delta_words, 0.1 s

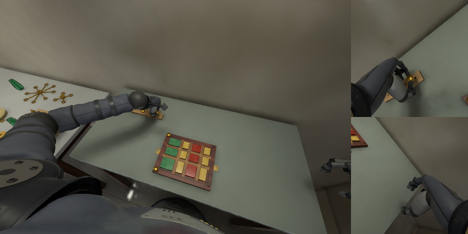R 512 470 97, 0 100 0, -7 0 100, 54, tips 15 12 124, 24 81 126, 6 81 126, -10 40 66, -21 39 59. L -103 577 467, 0 100 0, -29 0 -96, 8, tips 18 -30 107, 18 -62 108, 7 -45 63, -10 -42 56, -22 -42 50. Base. Camera 634, 0 80 60, 100 0 0

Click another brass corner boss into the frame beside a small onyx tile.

R right 0t500500500i500500500m500500500r500500500l499500500 L right 53 up 1 near 34 tipaway 0 close 8t500496497i501507497m500501500r500501501l501501501 B500500500
